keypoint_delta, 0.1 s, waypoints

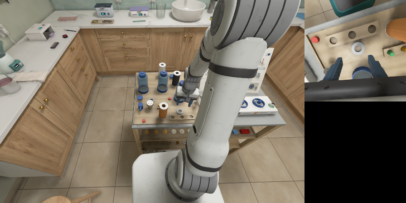R 186 616 452, 0 100 0, -99 0 17, 58. Base. Camera 702, 0 80 61, 100 0 0

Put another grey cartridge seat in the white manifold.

R494532500500500501500500499 B500500500
